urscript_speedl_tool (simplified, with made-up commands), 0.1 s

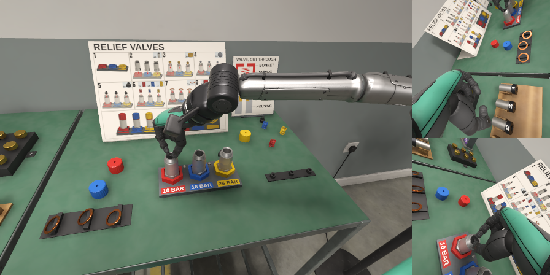R -67 328 349, -4 100 3, -83 -5 55, 3, tips 16 33 124, 17 59 126, 7 45 63, -10 42 56, -22 41 51. L -503 279 199, 0 100 0, -62 0 -79, 13, tips 17 -27 107, 17 -67 108, 6 -43 74, -10 -41 66, -22 -40 59. Base. Head -22 31. Camera 431, 4 63 78, 100 -6 0

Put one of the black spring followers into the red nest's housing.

right: speedl(in_tool([0.000, 0.000, 0.000, 0.00, 0.00, 0.00]), a=5)
right: rq_move(228)
right: set_thumb([-0.004, -0.012, 0.000])
right: set_index([-0.005, 0.017, 0.000])
right: set_middle([0.000, -0.005, 0.035])
right: set_ring([0.000, -0.006, 0.016])
right: set_little([-0.002, -0.005, 0.016])
left: speedl(in_tool([0.000, 0.000, 0.000, 0.00, 0.00, 0.00]), a=5)
left: rq_move(220)
left: set_thumb([0.000, 0.000, 0.000])
left: set_index([0.000, 0.000, 0.000])
left: set_middle([0.000, 0.000, 0.000])
left: set_ring([0.000, 0.000, 0.000])
left: set_little([0.000, 0.000, 0.000])
set_base([0.000, 0.000, 0.00])
set_head([0.00, 0.00])
